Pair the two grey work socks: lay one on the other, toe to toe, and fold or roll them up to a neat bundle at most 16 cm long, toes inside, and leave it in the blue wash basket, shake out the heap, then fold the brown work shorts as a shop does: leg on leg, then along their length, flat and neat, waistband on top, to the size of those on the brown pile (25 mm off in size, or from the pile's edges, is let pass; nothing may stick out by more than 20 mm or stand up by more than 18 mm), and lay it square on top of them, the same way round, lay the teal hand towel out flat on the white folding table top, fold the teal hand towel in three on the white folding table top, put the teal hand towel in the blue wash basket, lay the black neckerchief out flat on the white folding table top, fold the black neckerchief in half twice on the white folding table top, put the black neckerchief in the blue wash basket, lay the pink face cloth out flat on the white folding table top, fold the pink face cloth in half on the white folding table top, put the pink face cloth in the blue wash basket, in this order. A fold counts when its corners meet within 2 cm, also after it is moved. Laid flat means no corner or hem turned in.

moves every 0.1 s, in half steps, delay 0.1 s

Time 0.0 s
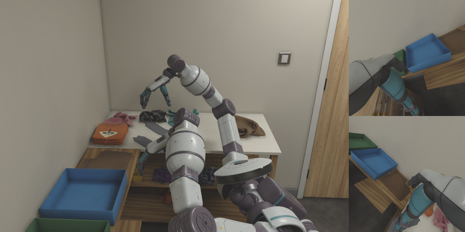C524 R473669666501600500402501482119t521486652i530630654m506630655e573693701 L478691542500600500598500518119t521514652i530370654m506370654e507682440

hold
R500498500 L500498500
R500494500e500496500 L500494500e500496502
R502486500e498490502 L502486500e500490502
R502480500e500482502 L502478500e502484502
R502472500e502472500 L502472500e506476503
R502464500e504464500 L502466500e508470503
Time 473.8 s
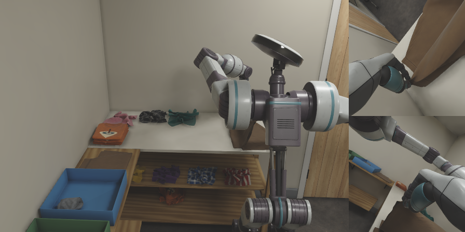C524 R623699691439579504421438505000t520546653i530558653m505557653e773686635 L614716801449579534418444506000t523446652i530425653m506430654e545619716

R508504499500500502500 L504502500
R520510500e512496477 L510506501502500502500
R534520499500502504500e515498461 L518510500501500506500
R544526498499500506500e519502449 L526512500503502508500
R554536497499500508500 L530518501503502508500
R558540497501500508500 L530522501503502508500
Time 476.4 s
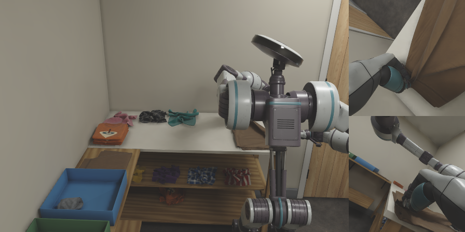C524 R660743690424564508436423507000t520546653i530558653m505558653e772706594 L635743803433563539433426505000t523446653i530425653m506431653e577646720

hold
Rt504523491i499490495m501499498 Lt501481491i500512496m500505498
Rt502504498i500508501m500513501 Lt499502498i500501499m500495500
Rt502489501i501519501m500518501 Lt498518501i500493501m500487501
Rt502485501i501517500m501521501 Lt498521501i500491501m500487501
Rt501485502i501519500m501515501 L500502500t499519502i500491502
Rt500493500i500510500 Lt500508500i500497500
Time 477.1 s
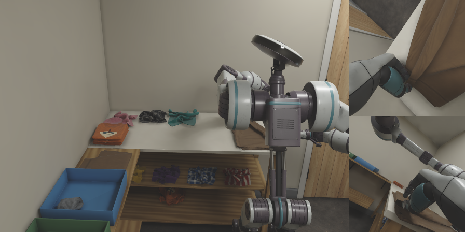C524 R660743690424564508436423507021t521536653i530576654m505579654e773706594 L635743803433563539433426505025t521464653i530418654m506418654e577646720

Rt500498500m500502500 Lt500501500
Li500501500
hold
hold
hold
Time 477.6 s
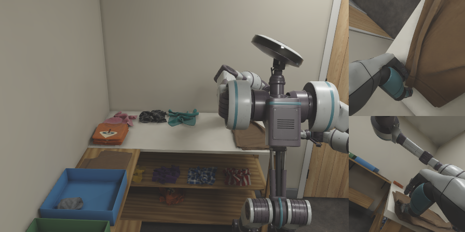C524 R660743690424564508436423507030t521533653i530584654m506583654e773706594 L635743803433563539433426505031t521467653i530417655m506417655e577646720

Rt500501500
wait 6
R504500500 L504500500
R508500501 L508500501
R514498499 L514498499
R518496498e499500490 L518496498
R522492498e497502486 L520492498
R524490498e499500486 L522490498
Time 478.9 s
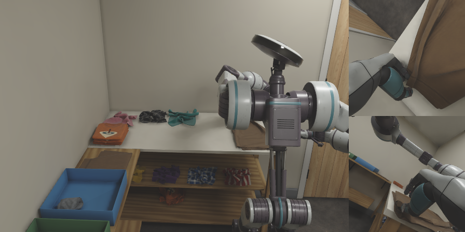C524 R664742690424564508436423507030t521533653i530584654m506583654e773705592 L639742802433563539433426505031t521467653i530417655m506416655e580646719

R524488498e503492490 L522488498
R522488498 L522488498
R520484500 L520484500
R518486498e503496490 L520484500
R518484500e499504488 L520482498e510506499
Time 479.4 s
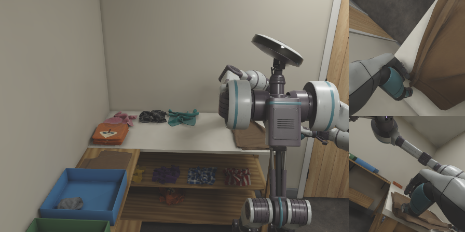C524 R669739689424564508436423507030t521533653i530584654m506583654e774703589 L644738802433563539433426505031t521467653i530417655m506416655e584646719

R518482500e497504488 L518482498e506510499
R518480500e499500488 L516482499e506508499
R516480497e499500488 L516480499e508506499
R514480499e499502490 L516480499e508506499
R514476499e499502490 L516474501e508502499
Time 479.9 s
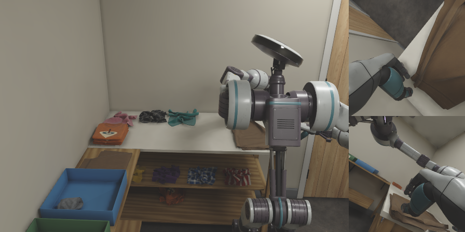C524 R674734689424564508436423507030t521533653i530584654m506583654e774703586 L649734802433563539433426505031t521467653i530417655m506416655e586647718

R514474499e497502490 L514474499e506502499
R514474499e497502490 L512474499e504502498
R510476499e497504492 L510476499e504500498
R508480499e497508494 L508480499e504502500
R506484501e498504496 L506484501e502504500
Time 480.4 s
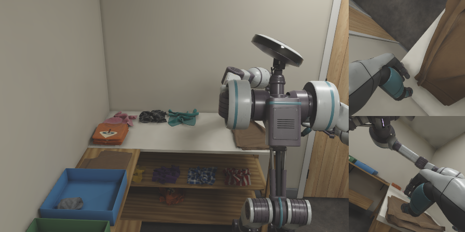C524 R677728689424564508436424507030t521533653i530584654m506583654e773704583 L652727801433563539433426505031t521467653i530417655m506416655e587648718

R504488500e500500498 L504486502e500506500
R502492500 Le500506500
L500498500
hold
hold
